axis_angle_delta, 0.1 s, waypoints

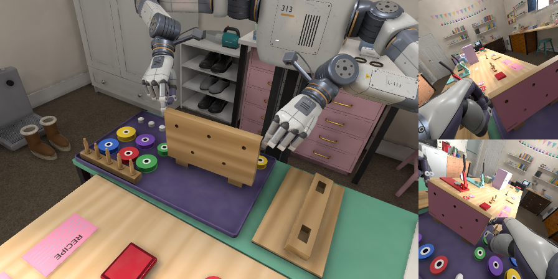R 525 -240 142, 9 29 -95, 98 15 14, 0, tips 32 78 95, 28 109 121, 5 40 64, -10 38 59, -22 37 55. L 580 48 155, 21 -36 -91, -96 11 -27, 0, tips 21 -44 80, 17 -49 125, 6 -44 74, -10 -40 66, -22 -39 60. Base. Camera 1086 122 535, -73 -31 -60, -43 90 6

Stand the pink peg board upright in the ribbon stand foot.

right position: -0.1 0.7 -0.5; rotation: 0.15 -0.11 0.98 2.2; thumb: 0.0 -0.1 0.0; index: 1.4 0.2 -0.2; middle: 0.0 0.0 0.0; ring: 0.0 -0.1 0.0; little: 0.0 0.0 0.0
left position: -0.3 -0.8 -0.4; rotation: -0.59 0.06 -0.81 1.0; thumb: 0.1 0.0 0.0; index: 0.0 0.0 0.0; middle: 0.0 0.0 0.0; little: 0.0 0.0 0.0
base: 0.0 0.0 0.0
